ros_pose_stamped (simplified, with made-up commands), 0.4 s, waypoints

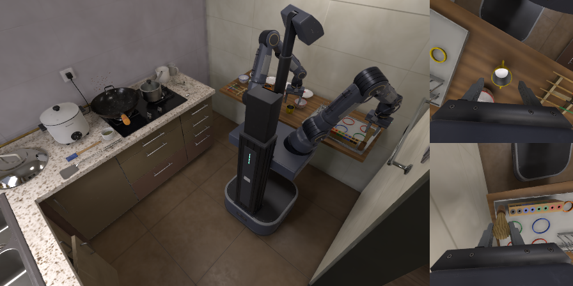R 331 -415 890, 4 -1 -100, 7 100 0, 32. L 378 88 832, 0 1 -100, -37 93 0, 76. Base. Camera -914 -439 1782, 49 50 -72, 69 -73 -3
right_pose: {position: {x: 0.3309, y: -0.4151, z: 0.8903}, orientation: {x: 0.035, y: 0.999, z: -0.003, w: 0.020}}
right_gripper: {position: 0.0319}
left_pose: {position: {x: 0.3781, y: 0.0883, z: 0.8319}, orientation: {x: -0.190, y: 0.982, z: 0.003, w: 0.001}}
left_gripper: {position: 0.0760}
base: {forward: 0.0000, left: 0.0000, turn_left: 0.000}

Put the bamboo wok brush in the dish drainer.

right_pose: {position: {x: 0.3313, y: -0.4147, z: 0.8866}, orientation: {x: 0.035, y: 0.999, z: -0.005, w: 0.023}}
right_gripper: {position: 0.0254}
left_pose: {position: {x: 0.3781, y: 0.0882, z: 0.8319}, orientation: {x: -0.190, y: 0.982, z: 0.002, w: 0.001}}
base: {forward: -0.0001, left: 0.0001, turn_left: 0.000}
